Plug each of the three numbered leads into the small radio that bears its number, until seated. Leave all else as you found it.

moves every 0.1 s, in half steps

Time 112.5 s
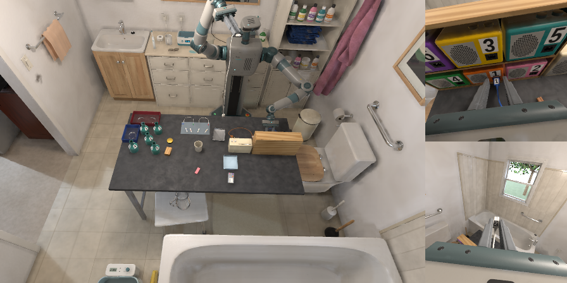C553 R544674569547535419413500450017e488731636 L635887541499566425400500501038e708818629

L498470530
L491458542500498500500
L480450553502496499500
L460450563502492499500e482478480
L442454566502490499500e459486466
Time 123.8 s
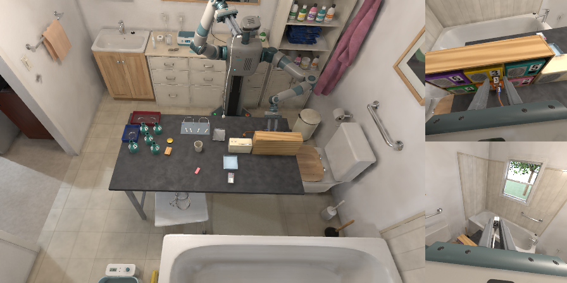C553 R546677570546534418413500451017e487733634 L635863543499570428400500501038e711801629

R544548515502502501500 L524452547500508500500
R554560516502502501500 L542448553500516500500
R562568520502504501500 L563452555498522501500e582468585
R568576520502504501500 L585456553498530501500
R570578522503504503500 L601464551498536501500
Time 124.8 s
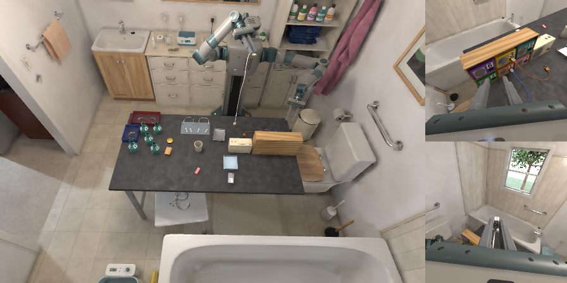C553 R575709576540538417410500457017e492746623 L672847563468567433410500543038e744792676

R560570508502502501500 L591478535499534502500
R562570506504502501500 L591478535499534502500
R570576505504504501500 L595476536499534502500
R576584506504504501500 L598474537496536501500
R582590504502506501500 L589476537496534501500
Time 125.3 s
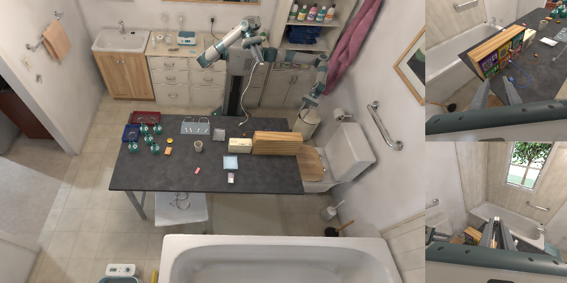C553 R591726577538541417409500459017e500751618 L694842571451566443424500565038e748795692

R584592504502504501500 L578478534496532501500
R587594505502504501500 L555482526498524501500
R587594505504504501500e569526481 L538486516498516501500
R587594505504506501500e566510490 L517492510500508500500
R587594505504506501500e568512491 L508496506
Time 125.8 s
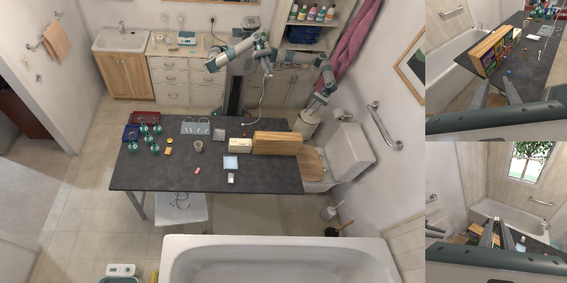C553 R611748577533543416407500463017e515756614 L707839576441564451436500577038e749795695

R587594505502504501500
R587594505502504501500
R587594505502504501500
R587594505504506501500
R587594505e584520504
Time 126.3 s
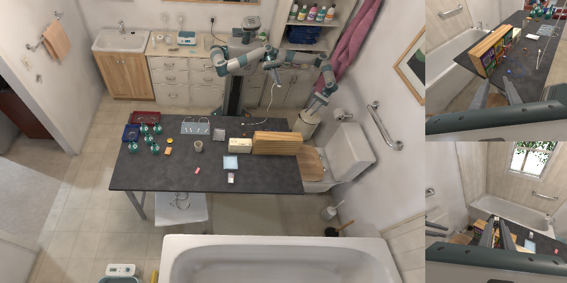C553 R631770577529546416406500467017e533763611 L707839576441564451437500577038e749795694

R587592505502504501500e581514508 L497496503
R578592503502504501500e577522508
R569594503504506501500e578540505
R551594498504506499500e560530506
R532594495504506501500e541522505
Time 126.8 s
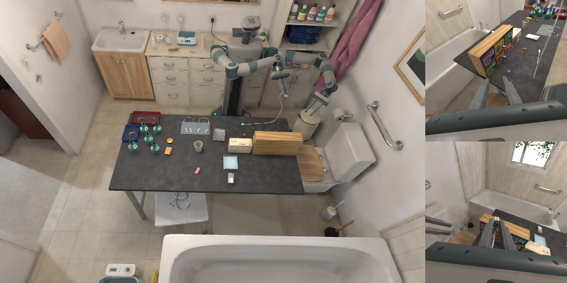C553 R649792577525548416404500471017e550768613 L707839576441564451436500577038e749795694

R506594492504506501500e520528498
R483594490506508500500
R458596485506508500500
R438596480507510502500
R423596478507510502500
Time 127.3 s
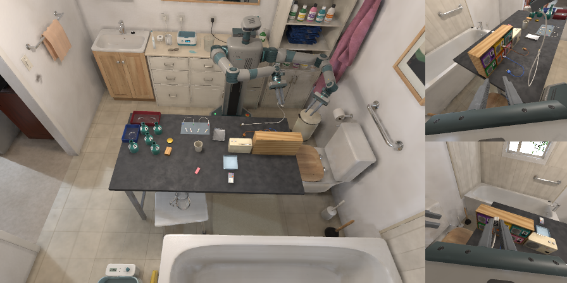C553 R645814573519552417403500477017e549777610 L707839576441564451436500577038e749795694

R415596478507510502500
R412594477507512502500
R412594477507512502500e442552485
R414594476506512500500
R414596476508510500500
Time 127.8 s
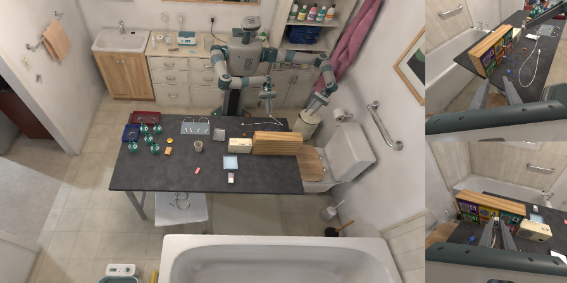C553 R626836568512556418401500486017e535790606 L707839576441564451437500577038e749795695

R420600475508510500500
R428602474509510502500
R440604471507512502500e469562500
R450606468506512500500e476560503
R464604467506510500500e491560505
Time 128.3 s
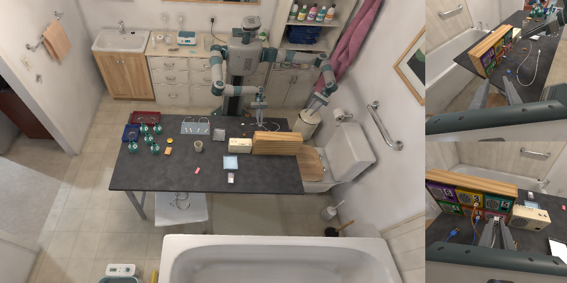C553 R611860561505561421400500494017e525804606 L707839576441564451437500577038e749795695

R471602462506510500500e493560506
R481592462504508501500e504556507
R489584461504506499500e508552508
R494572464502504499500e515546508
R495558466502504499500e512534507
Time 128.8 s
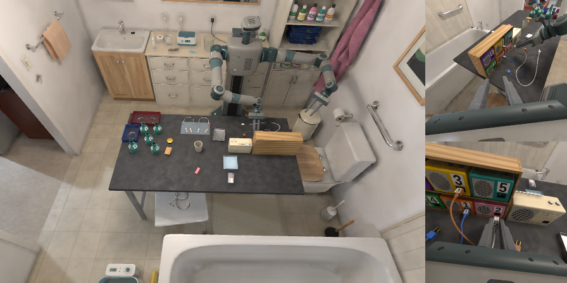C553 R607881552499564423400500500017e525816607 L707839576441564451436500577038e749795695

R497542474
R498526478
R498516486
R499508490
R499504496
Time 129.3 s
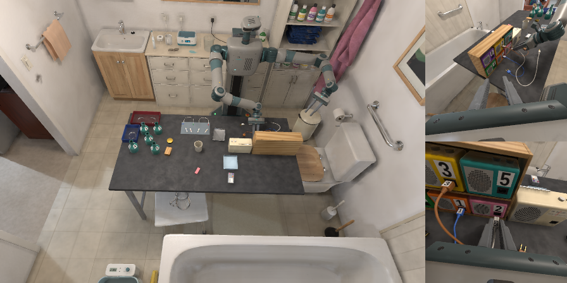C553 R607888547499565424400500502017e527820608 L707839576441564451436500577038e749795695

hold
hold
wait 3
R498496501 L495498504
hold
hold
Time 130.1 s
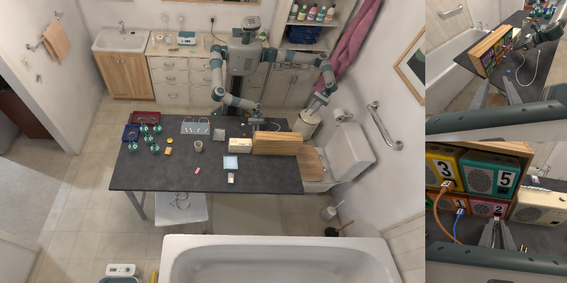C553 R607888546499565424400500501017e527820608 L707839576441564451436500577038e749795695

L497496503
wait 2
R497498497
R496498493
R497498488
R496498487
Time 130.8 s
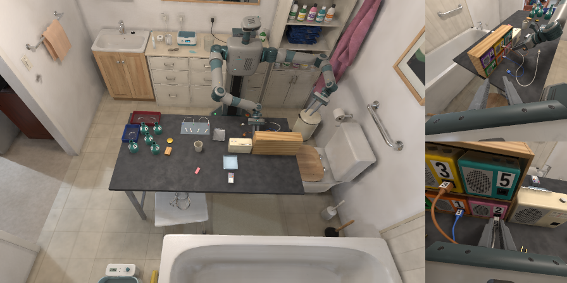C553 R607888545499565424400500501017e527820608 L707839576441564451436500577038e749795695

R498498486
R499498488499500498500
R499498490
R497498490
hold
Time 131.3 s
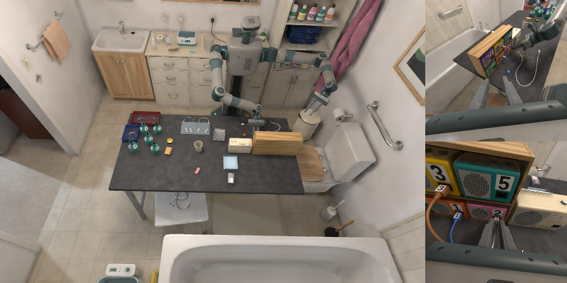C553 R607888542499565424400500502017e527820608 L707839576441564451436500577038e749795695

R498498494
L498498501
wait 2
R500498492
R499498488
R500498484
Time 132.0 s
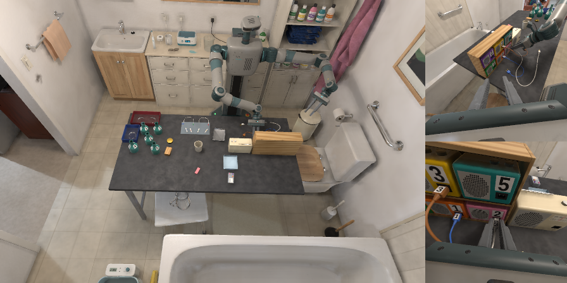C553 R607888542499565424400500502017e527820608 L707839576441564451437500577038e749795695

R498498480
R499498475
R499498473
hold
hold
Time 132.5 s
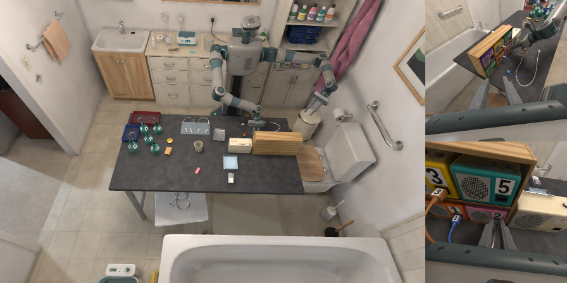C553 R607888540498566425400500502017e528820608 L707839577441564451436500577038e748795694

hold
R499498482496500499500
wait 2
R499498488
R498498494
R499498502
R500498506
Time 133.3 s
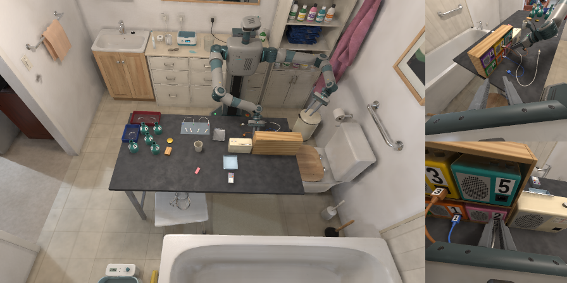C553 R607888540498565424400500502017e528820608 L707839576441564451436500577038e748795694

R500498508
hold
hold
R499496502
hold
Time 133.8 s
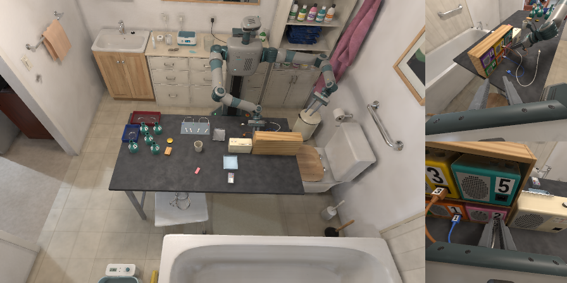C553 R607888540499564424400500502017e527820608 L707839576441564451436500577038e749795695

hold
hold
R499498502
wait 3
R499498502500500500521
hold
